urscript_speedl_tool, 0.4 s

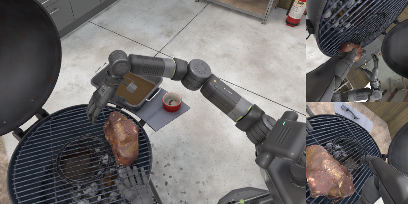R -166 826 643, 13 99 10, -81 16 -57, 96, tips 15 -28 114, 21 122 114, 4 123 115, -13 122 112, -29 119 91. L -82 789 388, -27 -55 79, 19 -83 -52, 28, tips 55 -104 74, 27 -141 100, 5 -153 102, -18 -145 97, -39 -121 88. Camera 971, 0 77 64, 100 0 0

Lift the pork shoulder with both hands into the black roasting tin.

speedl(in_tool([0.002, 0.002, 0.133, 0.00, 0.01, 0.06]), a=5) # right
rq_move(0) # right
set_thumb([0.000, 0.000, 0.000]) # right
set_index([0.000, 0.000, 0.000]) # right
set_middle([0.000, 0.000, 0.000]) # right
set_ring([0.000, 0.000, 0.000]) # right
set_little([0.000, 0.000, 0.000]) # right
speedl(in_tool([0.001, -0.028, -0.008, 0.00, 0.00, 0.00]), a=5) # left
rq_move(179) # left
set_thumb([0.000, 0.000, 0.000]) # left
set_index([0.000, 0.000, 0.000]) # left
set_middle([0.000, 0.000, 0.000]) # left
set_ring([0.000, 0.000, 0.000]) # left
set_little([0.000, 0.000, 0.000]) # left
